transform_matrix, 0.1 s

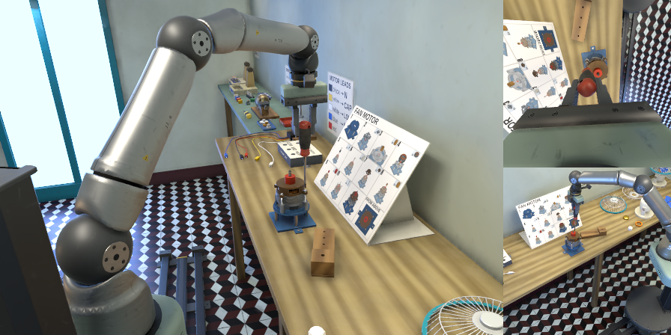R 592 -265 286, 0 0 -100, -37 93 0, 31. Base. Camera -439 -409 610, 89 25 -38, 25 -97 -7
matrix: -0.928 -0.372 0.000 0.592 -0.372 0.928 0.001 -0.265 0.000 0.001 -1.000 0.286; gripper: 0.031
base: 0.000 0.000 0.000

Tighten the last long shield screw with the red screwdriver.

matrix: -0.651 -0.759 0.000 0.593 -0.759 0.651 0.001 -0.266 0.000 0.001 -1.000 0.287; gripper: 0.022
